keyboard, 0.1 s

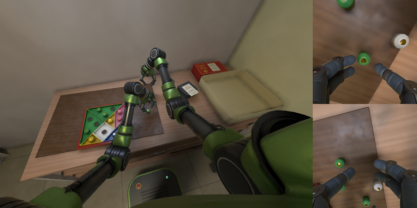R -60 591 634, 0 100 1, 100 0 7, 32, tips 0 -25 145, 12 24 147, -12 24 147. L -57 646 448, 0 100 0, 88 0 47, 33, tips 0 25 146, 12 -25 146, -12 -25 147. Base. Camera 714, 0 80 60, 100 0 0

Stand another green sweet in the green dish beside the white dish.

R> x1
